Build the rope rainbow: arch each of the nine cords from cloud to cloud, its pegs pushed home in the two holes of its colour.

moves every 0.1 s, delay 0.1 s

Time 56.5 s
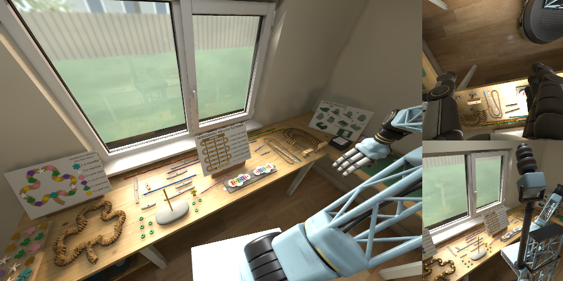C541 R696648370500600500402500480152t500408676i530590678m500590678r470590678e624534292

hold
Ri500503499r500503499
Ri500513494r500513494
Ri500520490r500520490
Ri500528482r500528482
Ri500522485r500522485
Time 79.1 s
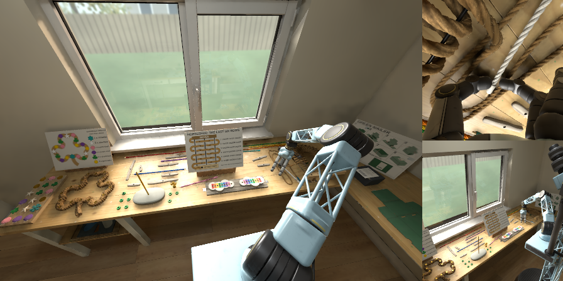C541 R649728440495600495437493422012t500487658i530625657m500523658r470625657e634591352

Rt500503500
Rt500503500
Rt500503500
Rt500503500
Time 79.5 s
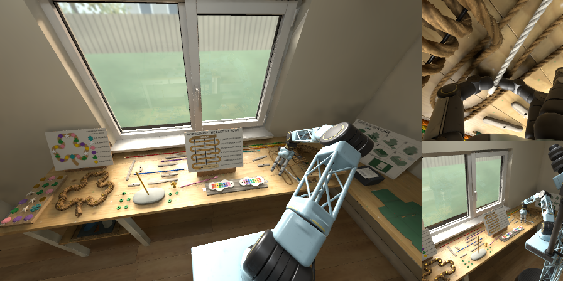C541 R649728440495600495437493422009t500490658i530625657m500523658r470625657e634591352

Rt500503500
Rt500503500
Rt500501500
Rt500502497i500497502m500495499r500497502
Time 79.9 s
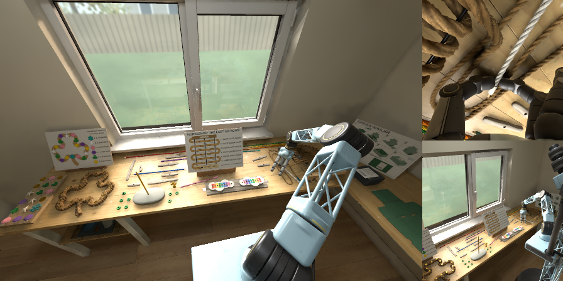C541 R649728440495600495437493422006t500493658i530625657m500523658r470625657e634591352

Rt500507494i500493506m500486495r500493506
Rt500512490i500493506m500478489r500493506
Rt500512491i500492506m500477489r500492506
R500502500t500512491i500492506m500478489r500492506
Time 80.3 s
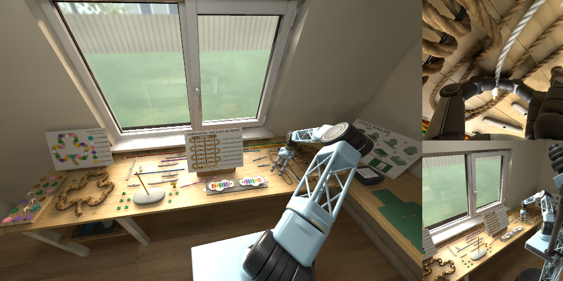C541 R649728440495600495437493422002t500494656i530618663m500520657r470618663e634591352

R500500500t500513491i500492506r500492506
R500495500i500492505m500477488r500492505
R500487500i500492505r500492505
R500479500t500514490i500492505r500492505
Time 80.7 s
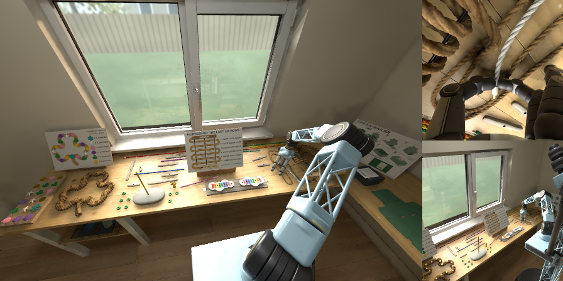C541 R649726440496600495437493422002t500494657i530609669m500519658r470609669e633590351

R500472500t500515489i500492505m500477487r500492505
R500473500i500492504r500492504
R500479500i500493503r500493503
R500488500i500495502m500476486r500495502
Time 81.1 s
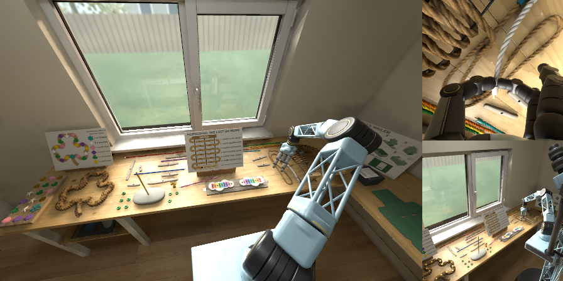C541 R649715440496600496437494422001t500494658i530599674m500519659r470599674e632583349

Rt500515489i500496502r500496502
hold
hold
hold
